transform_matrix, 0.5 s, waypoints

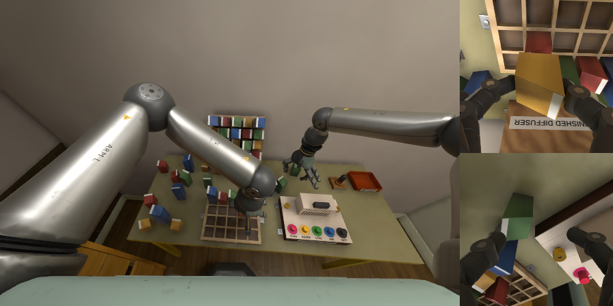R 539 -305 150, -6 4 -100, -57 -82 0, 60, tips 0 -40 145, 23 102 129, 0 38 147, -23 102 129. L 375 -61 156, 26 -2 -97, 11 99 1, 34, tips 0 27 144, 23 -78 145, 0 -24 146, -23 -78 145. Base. Camera 134 -2 765, 66 1 -75, 1 -100 0
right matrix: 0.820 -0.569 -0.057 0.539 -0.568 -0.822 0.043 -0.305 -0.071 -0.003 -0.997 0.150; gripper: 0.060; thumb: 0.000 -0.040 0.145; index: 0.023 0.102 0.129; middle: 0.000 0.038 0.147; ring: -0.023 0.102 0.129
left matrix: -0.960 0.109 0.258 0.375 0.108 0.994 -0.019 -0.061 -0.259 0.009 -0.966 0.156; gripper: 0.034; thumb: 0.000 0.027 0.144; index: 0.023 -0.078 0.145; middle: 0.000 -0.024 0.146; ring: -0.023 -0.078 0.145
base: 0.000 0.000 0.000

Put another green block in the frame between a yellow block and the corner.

right matrix: 0.952 -0.307 -0.008 0.628 -0.307 -0.952 0.004 -0.369 -0.008 -0.001 -1.000 0.134; gripper: 0.061; middle: 0.000 0.039 0.146; ring: -0.023 0.102 0.130
left matrix: -0.964 0.074 0.254 0.350 0.072 0.997 -0.016 -0.108 -0.254 0.002 -0.967 0.082; gripper: 0.019; thumb: 0.000 0.004 0.136; index: 0.023 -0.079 0.145; middle: 0.000 0.009 0.132
